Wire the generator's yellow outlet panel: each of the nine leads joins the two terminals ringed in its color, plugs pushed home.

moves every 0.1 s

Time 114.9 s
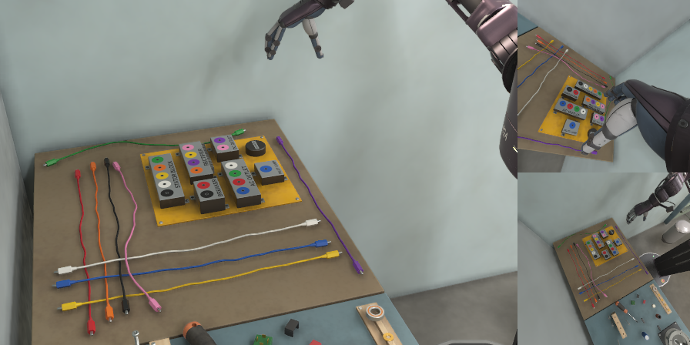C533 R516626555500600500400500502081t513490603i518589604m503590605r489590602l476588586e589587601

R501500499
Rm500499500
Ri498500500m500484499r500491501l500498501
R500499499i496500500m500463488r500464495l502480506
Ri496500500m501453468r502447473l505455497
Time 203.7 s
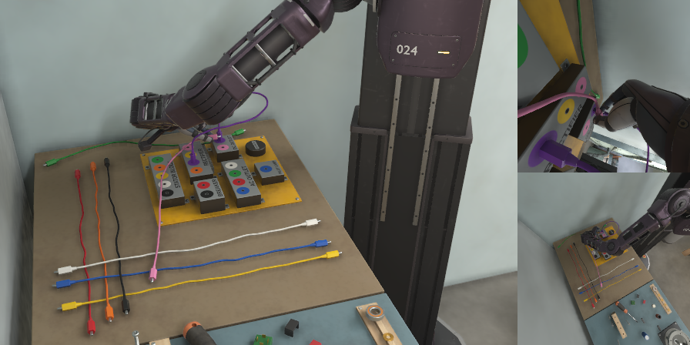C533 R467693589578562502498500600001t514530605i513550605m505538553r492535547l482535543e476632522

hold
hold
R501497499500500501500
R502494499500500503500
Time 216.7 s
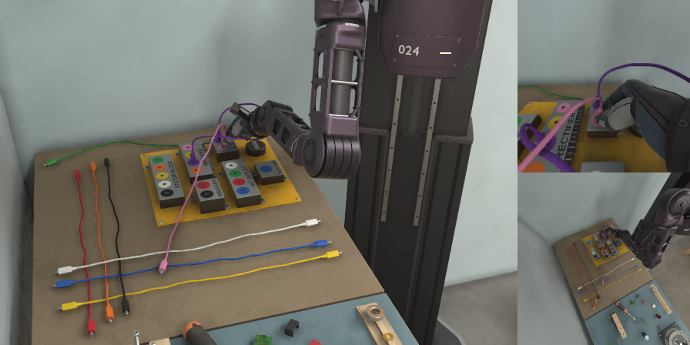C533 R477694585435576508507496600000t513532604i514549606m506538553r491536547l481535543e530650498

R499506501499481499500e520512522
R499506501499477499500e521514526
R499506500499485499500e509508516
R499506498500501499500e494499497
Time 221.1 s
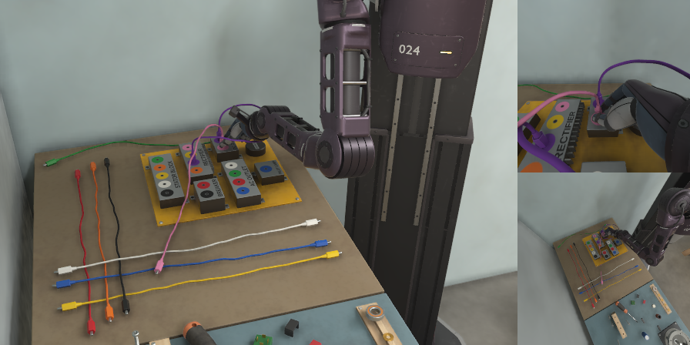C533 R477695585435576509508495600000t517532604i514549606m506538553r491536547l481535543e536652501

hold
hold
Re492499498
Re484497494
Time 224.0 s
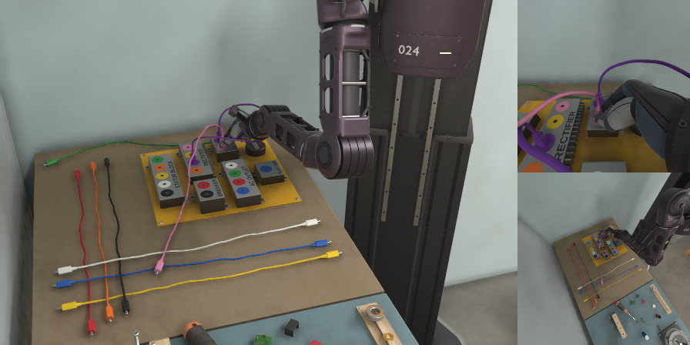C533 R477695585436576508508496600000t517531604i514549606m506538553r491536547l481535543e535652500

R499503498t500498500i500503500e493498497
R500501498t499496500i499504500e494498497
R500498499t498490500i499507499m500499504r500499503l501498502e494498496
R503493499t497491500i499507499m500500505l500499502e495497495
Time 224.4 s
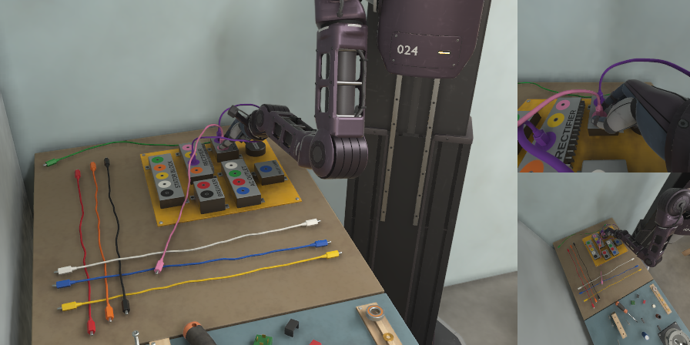C533 R476696585436577507508497600005t517528604i514554606m506538553r491536547l481535543e533651499

R505489499t497495500i499503499m500500505r500499506l501498505e495496494
R506484498i499500500m500500505r500499504l500500503e493495492
R505480498500499500500m500500504r500500503e488493490
R501473495500498498500t499500500m500499503r500500502l500500501e479490488
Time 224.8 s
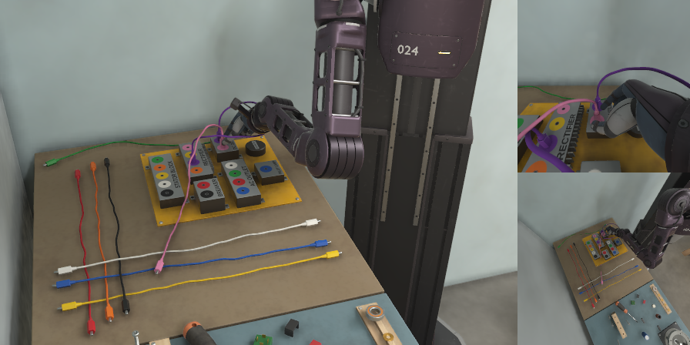C533 R478690585436577507507497600013t513521604i512558605m506537560r492534553l481534547e530650496

R494465492500497496500m500500502l500500501e469486486
R486461487499496493500l500500501e461482484
R480461482499494491500r500500501l501500501e457477483
R476466475499492488500e461472481
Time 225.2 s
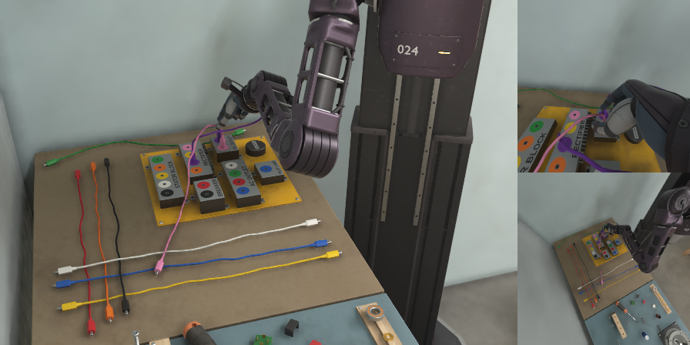C533 R474676580442582503502497600013t513521604i512558605m506537562r492534554l482534549e517643490

R476474470500490486500e469469480
R476481466501489484500r500499501l500500501e477466478
R476485464501489484500
R475487463502489484500
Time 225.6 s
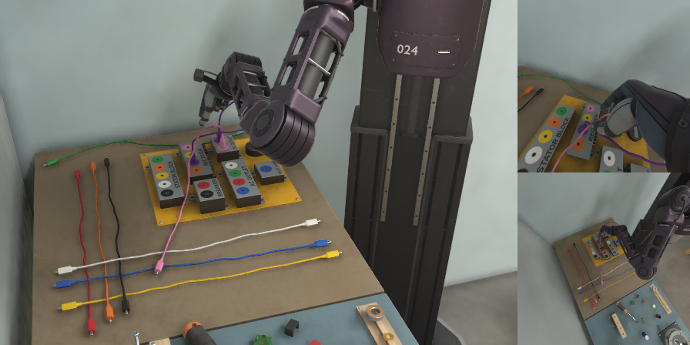C533 R466669569458591498490498599013t513521604i512558605m506537562r492534555l482533549e506630482

R475488463502489484500
R475487462503488483500
R476487462504489483500
R476487463504489484500
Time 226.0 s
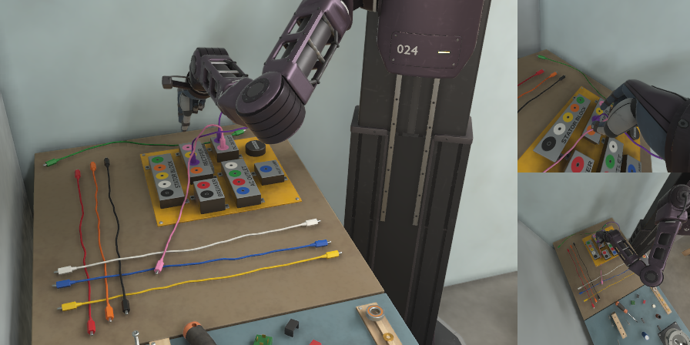C533 R456664553482598496473499596013t513521604i512558605m506537562r492534556l482533550e502613474

R475487462505489484500e495461488
R475487462506489484500e498468491
R476488463506489484500e500478494
R478489465506489486500
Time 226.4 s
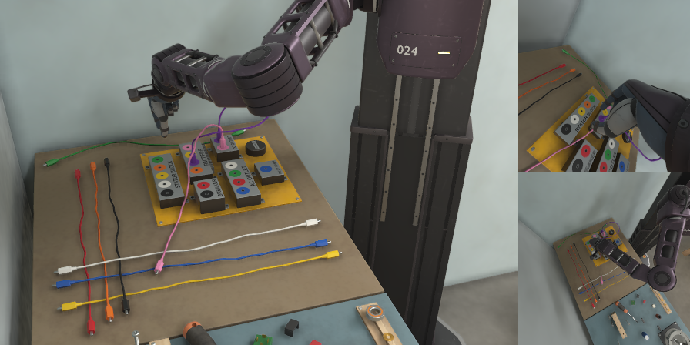C533 R446659539504600502459500591013t513521604i512558605m506537562r492534556l482533550e501600470

R482490470506491488500
R488492478505493491500
R493495487503496494500
R497498495
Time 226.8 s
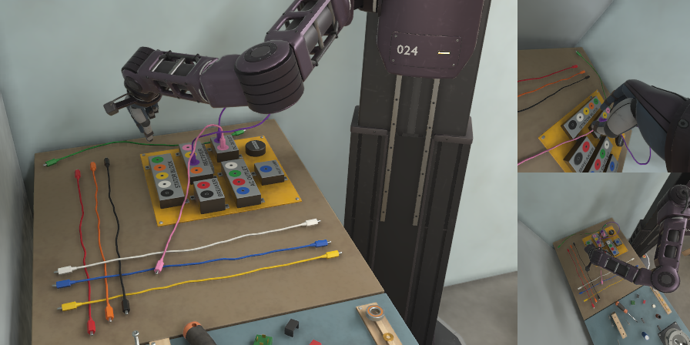C533 R441656529516598510450499587013t513521604i512558605m506537562r492533556l482533550e502599469

hold
R501500501500500500500
hold
hold
B496498505
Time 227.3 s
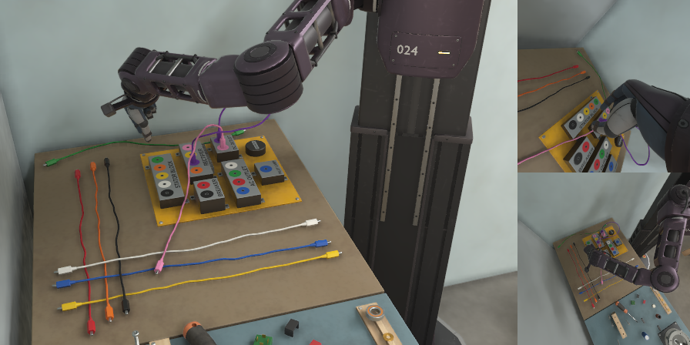C533 R440656529517598510450500587013t513521604i512558605m506537562r492534556l482533550e501599469

B485494518
B471487537
B459481552
B452477560
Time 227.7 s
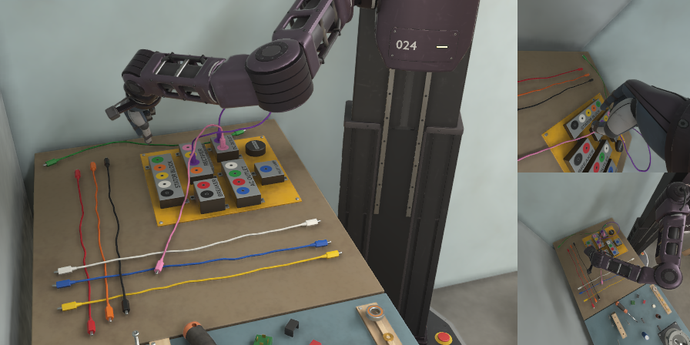C533 R440656527516598512444499583013t513521604i512558605m506537562r492534556l482533550e506599474

B453477559
B459481552
B471487537
B487494517
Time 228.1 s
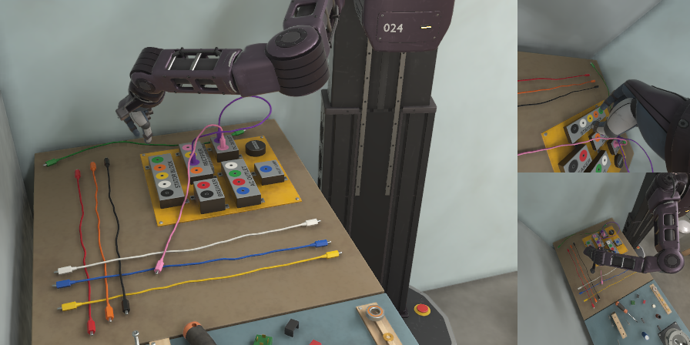C533 R439656527514598513430500572013t513521604i512558605m506537562r492534556l482533550e514599483

hold
hold
hold
hold
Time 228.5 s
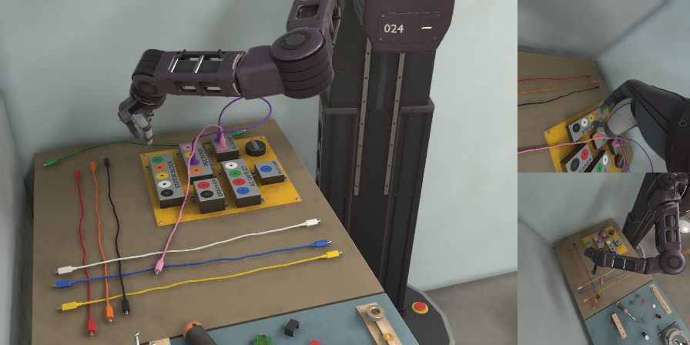C533 R440656525514598514430499571013t513521604i512558605m506537562r492534556l482533550e514599483

hold
hold
R502499500
hold
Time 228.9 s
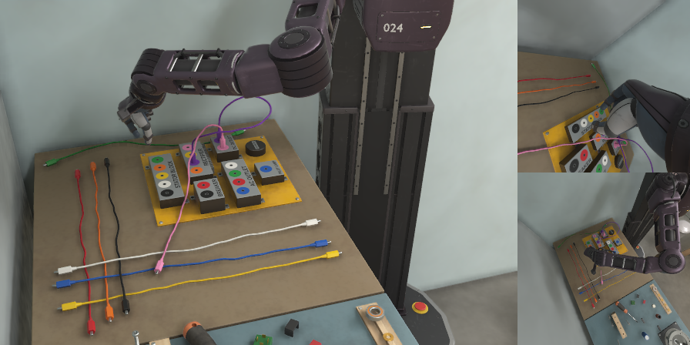C533 R440656526514598514430500571013t513521604i512558605m506537562r492534556l482533550e514599483

hold
hold
R501499500500502500500
R501499499500504500500
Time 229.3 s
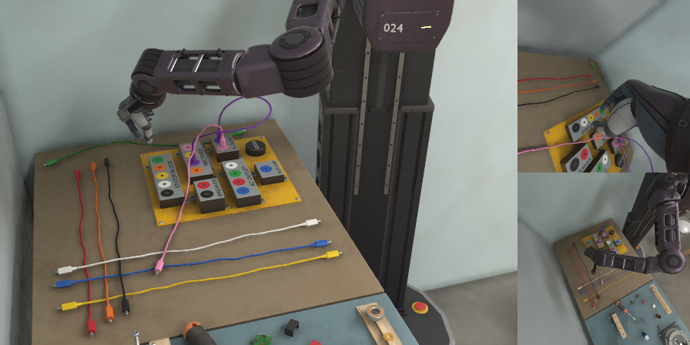C533 R440656525514598514430500572013t513521604i512558605m506537562r492534556l482533550e514599483

R502500498499509501500
R502500497499513502500
R502500495499517502500
R502499494499520502500
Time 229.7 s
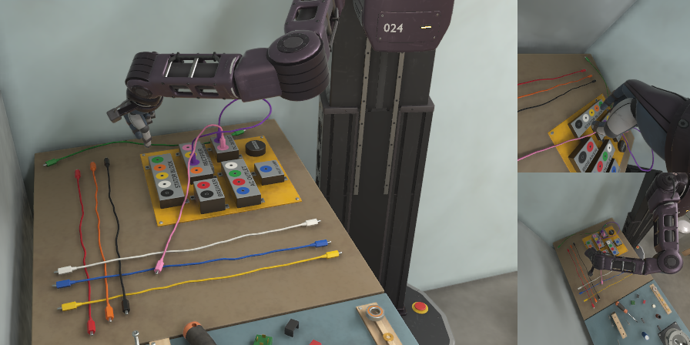C533 R440656523514598510445499584013t513521604i512558605m506537562r492534556l482533550e513601483

R503500494499521502500
R503499494499521502500e490498502
R503500494499521502500e486489501
R503500494499521502500e483483501
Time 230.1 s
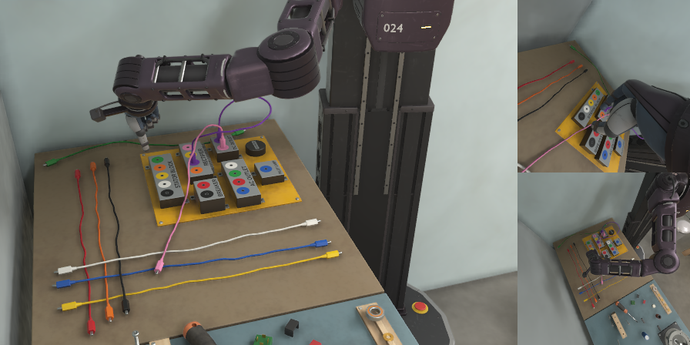C533 R441656521514599505471499596013t513521604i512558605m506537562r492534556l482533550e510600484

R503500494499521502500e483479501
R503499493499521502500e483478502
R503499493499520502500e482479503
R503499494500521502500e480480505
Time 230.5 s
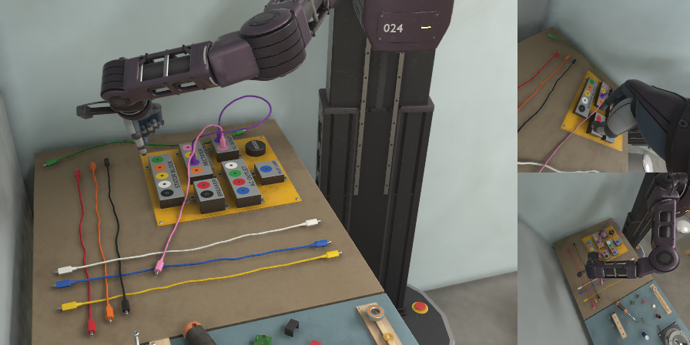C533 R442656518512599501498500600013t513521604i512558605m506537562r492534556l482533550e503592484

R503500494500521502500e481482506
R502500494500521503500e481483507
R503500493500521503500e480482508
R503500493500521502500
